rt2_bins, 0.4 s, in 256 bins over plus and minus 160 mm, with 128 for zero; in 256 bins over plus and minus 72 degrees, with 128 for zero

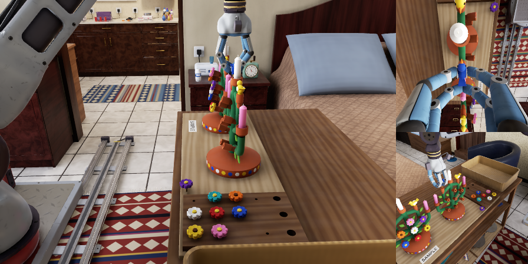R 785 472 296, 2 1 -100, -100 0 -2, 12, tips 18 -14 146, 18 15 146, -18 6 143, -18 -5 143. Base. Camera 652 -433 512, 3 90 -42, 100 -4 -1

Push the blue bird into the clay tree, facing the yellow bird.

0 128 128 122 128 128 128 255 128 128 128 128 128 128 128 128 128 128 128 128 128 128 128
